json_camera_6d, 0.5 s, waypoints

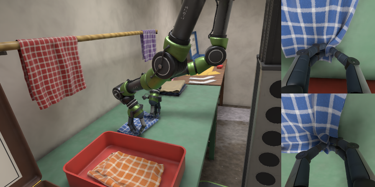R 94 138 1087, 10 93 35, 47 -36 81, 2, tips 0 -11 144, 12 10 146, -12 7 145. L -16 203 942, 9 94 33, 87 9 -48, 7, tips 0 13 146, 12 -12 147, -12 -11 146. Base. Camera 521, -10 -94 -33
{"right": {"position": [0.094, 0.138, 1.087], "rotation": [-0.876, -0.081, 0.475, 0.471, -0.356, 0.807], "gripper": 0.002, "thumb": [0.000, -0.011, 0.144], "index": [0.012, 0.010, 0.146], "middle": [-0.012, 0.007, 0.145]}, "left": {"position": [-0.016, 0.203, 0.942], "rotation": [0.482, -0.334, 0.810, 0.872, 0.086, -0.483], "gripper": 0.007, "thumb": [0.000, 0.013, 0.146], "index": [0.012, -0.012, 0.147], "middle": [-0.012, -0.011, 0.146]}, "base": [0.000, 0.000, 0.000]}

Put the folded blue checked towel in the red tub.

{"right": {"position": [0.094, 0.139, 1.088], "rotation": [-0.876, -0.080, 0.476, 0.471, -0.357, 0.807], "gripper": 0.000, "thumb": [0.000, 0.017, 0.127], "index": [0.012, -0.014, 0.133], "middle": [-0.012, -0.014, 0.134]}, "left": {"position": [-0.018, 0.206, 0.944], "rotation": [0.481, -0.334, 0.810, 0.871, 0.083, -0.484], "gripper": 0.000, "thumb": [0.000, 0.011, 0.145], "index": [0.012, -0.003, 0.147], "middle": [-0.012, -0.003, 0.147]}, "base": [0.000, 0.000, 0.000]}
